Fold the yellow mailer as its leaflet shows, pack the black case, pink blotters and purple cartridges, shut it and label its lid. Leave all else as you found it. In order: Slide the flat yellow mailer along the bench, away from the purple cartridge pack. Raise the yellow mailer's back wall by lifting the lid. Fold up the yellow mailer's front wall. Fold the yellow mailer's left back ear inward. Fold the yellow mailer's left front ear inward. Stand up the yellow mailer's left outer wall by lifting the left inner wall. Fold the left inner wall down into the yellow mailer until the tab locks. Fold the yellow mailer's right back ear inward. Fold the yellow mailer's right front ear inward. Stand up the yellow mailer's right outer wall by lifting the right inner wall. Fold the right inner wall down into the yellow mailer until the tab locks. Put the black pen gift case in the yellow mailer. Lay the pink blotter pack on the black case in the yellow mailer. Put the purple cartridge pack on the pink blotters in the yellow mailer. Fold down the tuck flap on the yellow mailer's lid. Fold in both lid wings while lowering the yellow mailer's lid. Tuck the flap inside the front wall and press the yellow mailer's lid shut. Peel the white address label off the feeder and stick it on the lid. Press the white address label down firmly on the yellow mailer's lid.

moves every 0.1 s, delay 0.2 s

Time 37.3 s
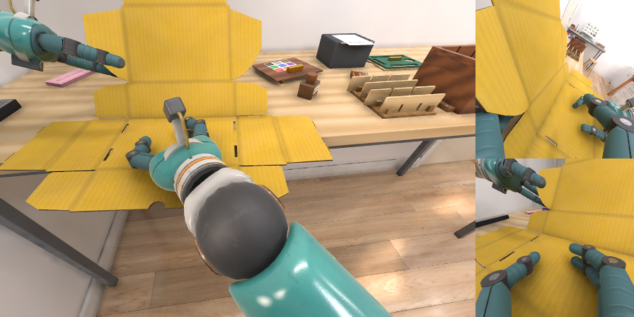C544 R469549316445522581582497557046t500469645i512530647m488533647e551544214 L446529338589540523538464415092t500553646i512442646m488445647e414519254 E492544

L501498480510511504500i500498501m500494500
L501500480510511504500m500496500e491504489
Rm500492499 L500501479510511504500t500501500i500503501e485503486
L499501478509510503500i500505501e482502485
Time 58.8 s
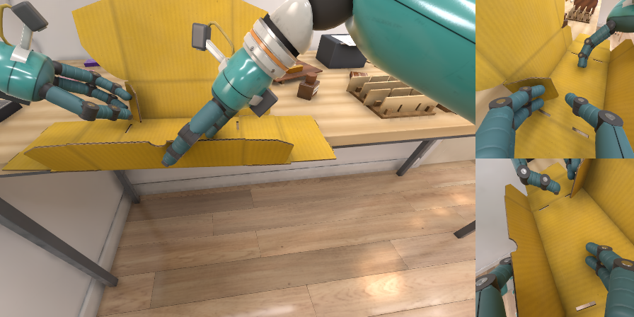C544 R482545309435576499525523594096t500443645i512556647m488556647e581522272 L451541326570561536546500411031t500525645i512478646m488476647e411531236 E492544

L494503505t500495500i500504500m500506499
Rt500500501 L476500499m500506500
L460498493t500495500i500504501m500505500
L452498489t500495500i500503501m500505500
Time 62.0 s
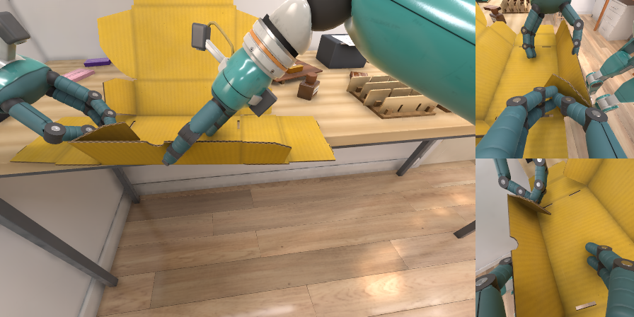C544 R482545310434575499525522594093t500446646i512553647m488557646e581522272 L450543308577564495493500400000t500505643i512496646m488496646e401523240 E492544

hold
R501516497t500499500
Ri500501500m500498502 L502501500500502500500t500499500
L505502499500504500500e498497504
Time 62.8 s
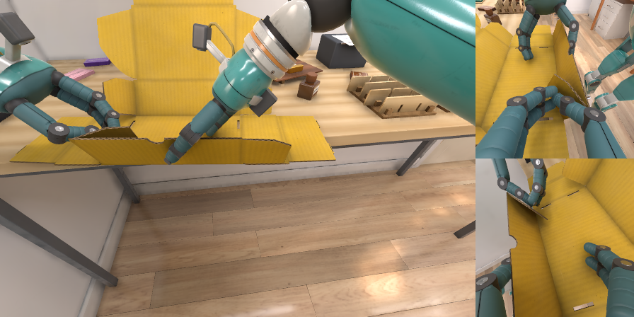C544 R482545310434575500524521595092t500445645i512553647m488556645e581522272 L451543308576564491488500401000t500504644i512496646m488496646e400521241 E492544

Rt500501500
L502502500500500500500i500501500
hold
hold
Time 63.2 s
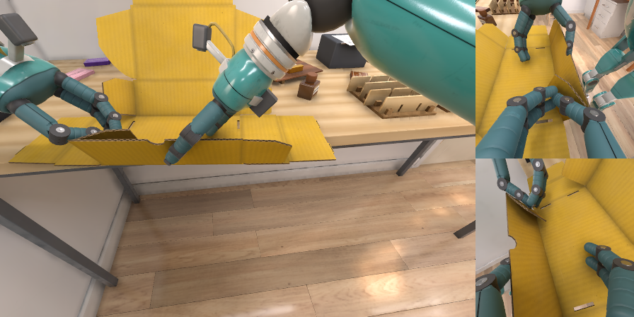C544 R482545310434575500524521595093t500444645i512553647m488556645e581522272 L452543307576564489485500401000t500504644i512496646m488496646e400520242 E492544

Li500502499e504504499
Le512510499
Le520514500
Le524514501
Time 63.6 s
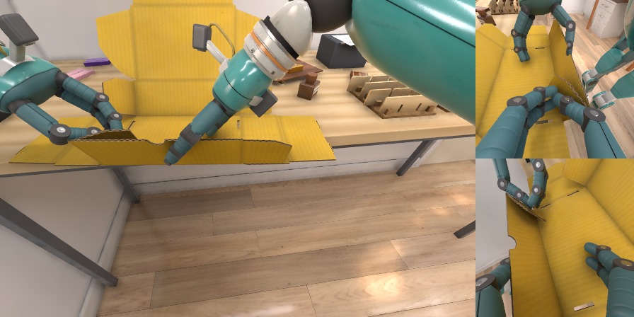C544 R482545310434575500524521595094t500444645i512553647m488556645e581522272 L452543307576564489485500401000t500504644i512496646m488496646e402522242 E492544

Le522512501
hold
hold
L501501500
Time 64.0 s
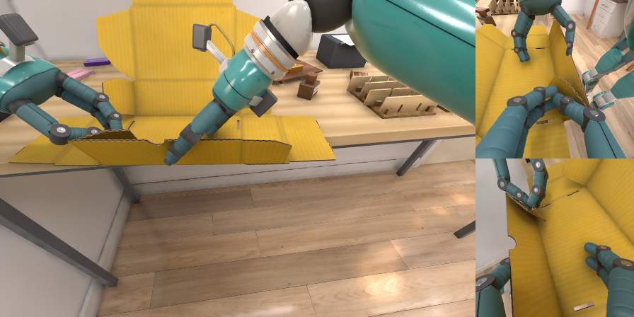C544 R482545310434575500524521595094t500444645i512553647m488556645e581522272 L452543307576564489485500401000t500504644i512496646m488496646e410526243 E492544

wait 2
L483500499498488500500t500501500e486502484
L466499498497478500500t500505501i500496500m500497500e470501468
R500516496 L459498497499476500500t500513501i500488500m500489500e466499462
R500516496 L463497498503480500500t500506501i500494501m500495501
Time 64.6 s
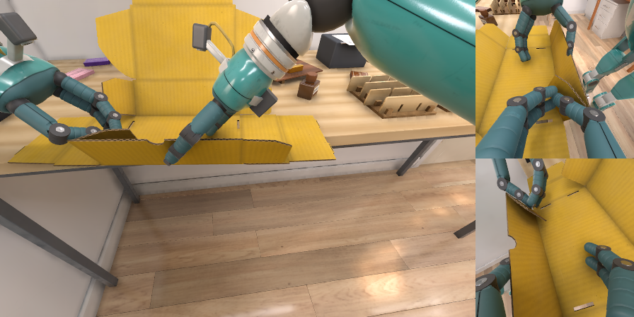C544 R482545310434575500524521595093t500444645i512553647m488555645e581522272 L447543307577564496496498400000t500504644i512496646m488496646e403526236 E492544

L467497498508484501500t500511501i500489501m500489501
L470498497512487503500t500515500i500485500m500484500
L472498495516488505500t500523500i500479500m500479500
L474497494519488507500i500481500m500481500
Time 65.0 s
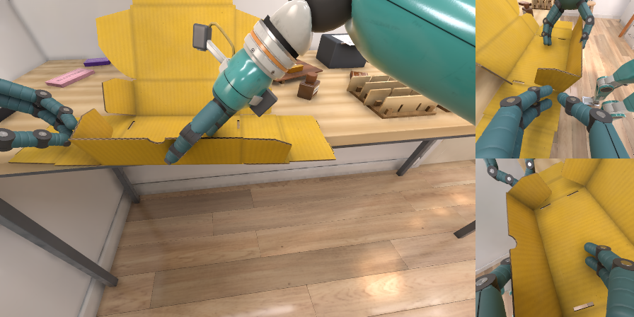C544 R482545310434575500524521595092t500445645i512553647m488555645e581522272 L432541306574564522523506403012t500515646i512486647m488486647e396527222 E492544

L477497494519487509500
L479497494519487510500
L481498494517489510500
L483500494513492510500
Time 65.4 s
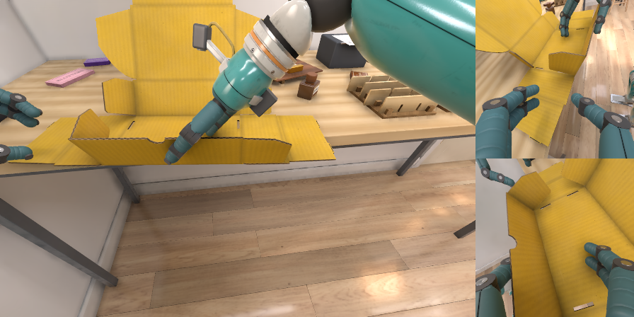C544 R482545310434575500525521595092t500445645i512553647m488555645e581522272 L421539304559562551538534414052t500536645i512466647m488466647e398532204 E492544

L485503494509495511500
L487507493506497512500
L488511493504500514500
L490514493502503514500e500499488
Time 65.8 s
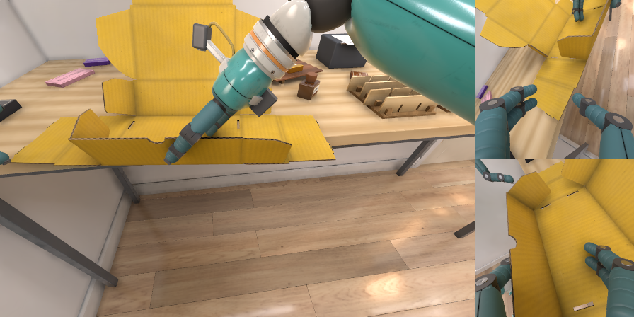C544 R482545310434575500525521595092t500445645i512553647m488555645e581522272 L414539301543560568539555427054t500536645i512465647m488465647e401533193 E492544

L494510496500503509500
hold
L500501501
hold
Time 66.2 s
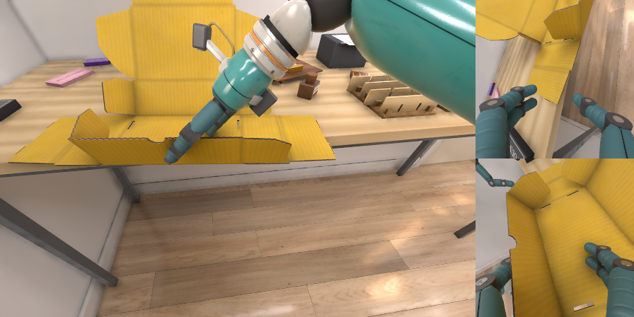C544 R482545310434575500525521595092t500445645i512553647m488555645e581522272 L410543298535564569528563427054t500536645i512465647m488465647e400533190 E492544

hold
hold
L499502502
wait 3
L505499501498494495500t500492500i500509500m500509500
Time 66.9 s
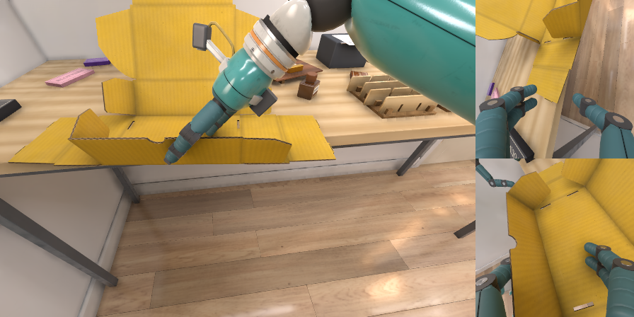C544 R482545310434575500525521595092t500445645i512553647m488555645e581522272 L410544298535564568528563427054t500536645i512465647m488465647e400533190 E492544

L511497502495489490500t500488500i500512500m500512500
L513496502493487489500t500497499i500503499m500503499
L512496503493488489500t500489497i500509498m500509498
L512496503494488489500t500498500i500502500m500502500
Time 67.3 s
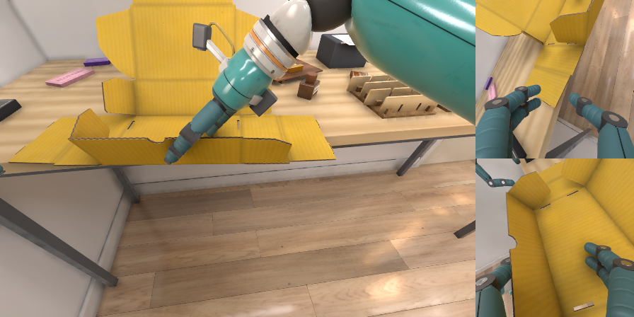C544 R482545310434575500525521595092t500445645i512553647m488555645e581522272 L414542299533564569544554428038t500528645i512473647m488473647e404535192 E492544

L511497503494488488500t500489498i500509498m500509498
L510498503494488489500t500500502i500501501m500501501
L510498504495489490500t500496499i500504499m500504499
L510498505495490490500t500503501i500498501m500498501
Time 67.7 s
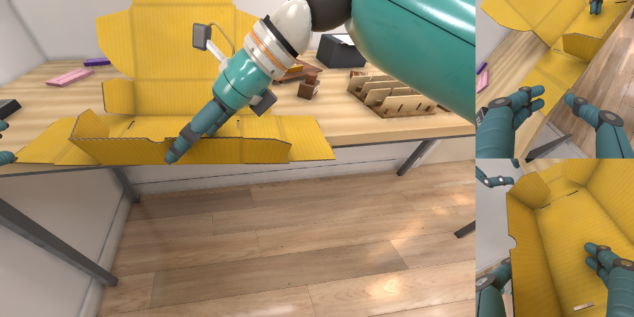C544 R482545310434575500525521595092t500445645i512553647m488555645e581522272 L419541299532565569564539434025t500521644i512479645m488479645e409538195 E492544

L509499505495490491500t500502501
L508499506495490491500
L507499506495491491500
L507499506496492492500
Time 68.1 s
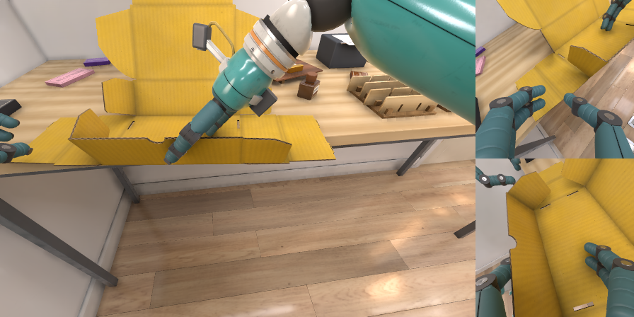C544 R482545310434575500525521595092t500445645i512553647m488555645e581522272 L423540301530565569578525443029t500524645i512477646m488477646e415540199 E492544

L507499506496492493500
L506500507496493494500
L505500508497494494500
L504500508497494495500
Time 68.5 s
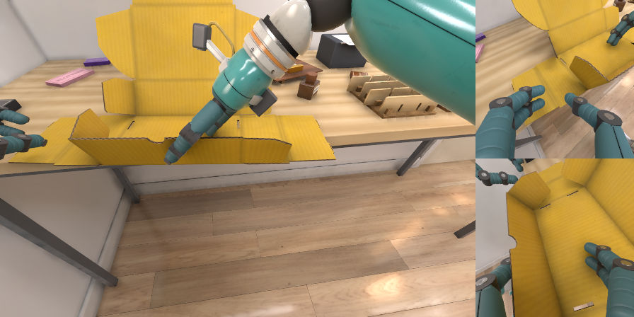C544 R482545310434575500525521595092t500445645i512553647m488555645e581522272 L426539303530566569586512451030t500524646i512477646m488477646e419542203 E492544

L504500508497495495500
L503501508498496496500
L502500509498496496500
L502501509498496497500
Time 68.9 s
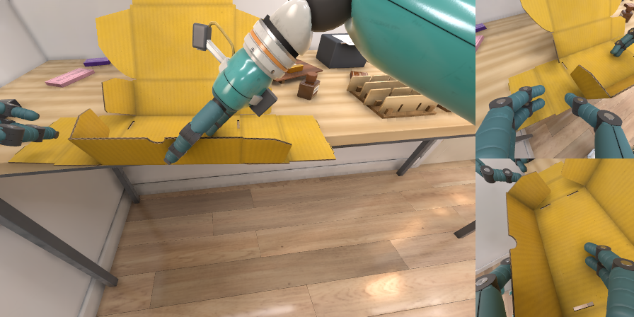C544 R482545310434575500525521595092t500445645i512553647m488555645e581522272 L427539307529566569590504458030t500524646i512477646m488477646e422542207 E492544

L502501510499497498500
L501501510499499499500
L500501511t500495500i500504500m500504500
L499502517
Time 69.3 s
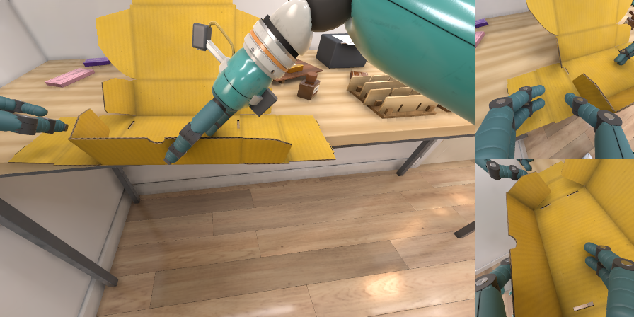C544 R482545310434575500525521595092t500445645i512553647m488555645e581522272 L428539310529567569592500461030t500524646i512477646m488477646e423542211 E492544

L498502525500499500500t500494500i500505500m500504500
L497504535t500495500i500505500m500504500
L496505542t500497500i500504500m500504500
L496507544t500495498i500503499m500503499
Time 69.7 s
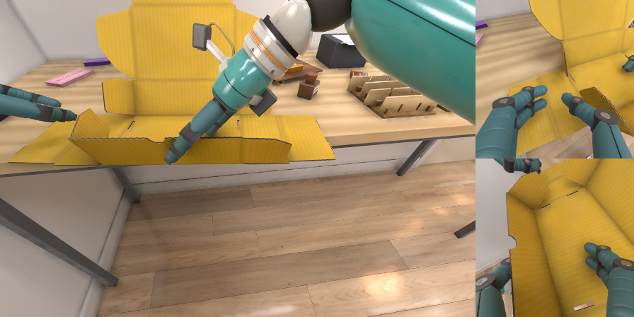C544 R482545310434575500525521595092t500445645i512553647m488555645e581522272 L428540320528567569592500462019t500518646i512482646m488481646e423541219 E492544

L496508543500500500500t500499500i500502500m500502500
L496508536
L497509527t500502501
L499511516
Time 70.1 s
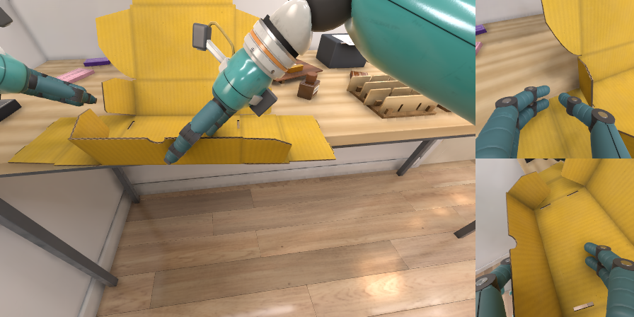C544 R482545310434575500525521595092t500445645i512553647m488555645e581522272 L426543338529567569592500461013t500515645i512485646m488484646e422536232 E492544

L500513508
L500514505
L499515503
L499510502
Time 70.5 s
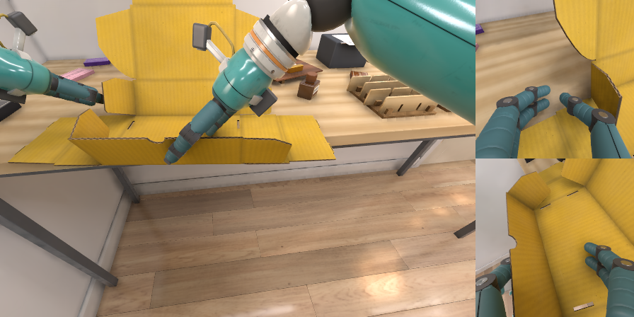C544 R482545310434575500525521595092t500445645i512553647m488555645e581522272 L426547342529567569592500462014t500516646i512485646m488485646e422535235 E492544

L500505501
hold
hold
L500501496
L500501492
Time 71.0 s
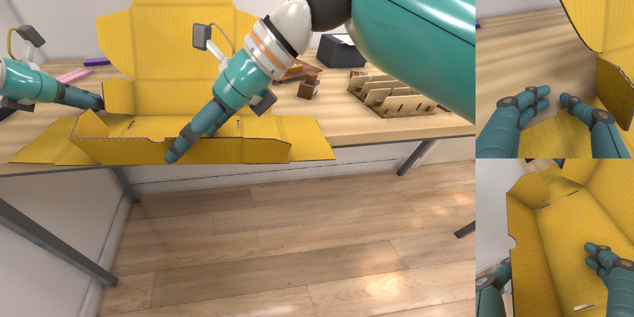C544 R482545310434575500525521595092t500445645i512553647m488555645e581522272 L426550342529567569592500462014t500516646i512485646m488485646e423536234 E492544

L500501490
L500501490
L500501490
L500501490
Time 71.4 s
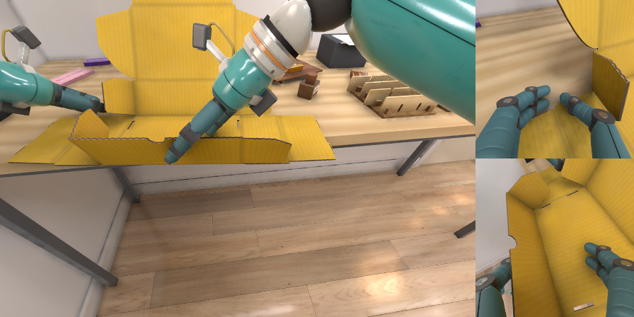C544 R482545310434575500525521595092t500445645i512553647m488555645e581522272 L426550339528567569592500462014t500516646i512485646m488485646e423537230 E492544

L500501490
L499502490
L499502493m500503499
Lm500504499
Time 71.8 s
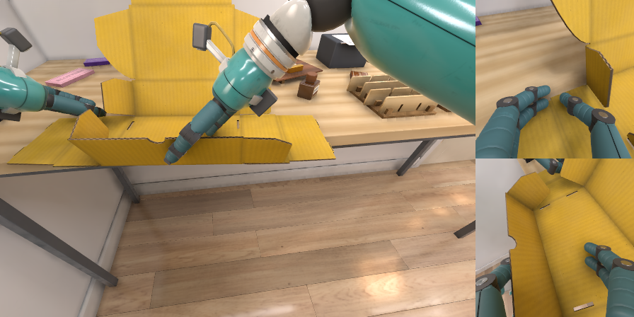C544 R482545310434575500524522595092t500445645i512553647m488554645e581522272 L426550334528567569592500462015t500516646i512485646m488482647e423539226 E492544

Lm500505499
hold
Lm500506498
Lm500507498
hold
L500502500m500508497
hold
Lm500508497
Lm500509497
hold
Lm500510496
L500501503
L500499505498501500500m500510496
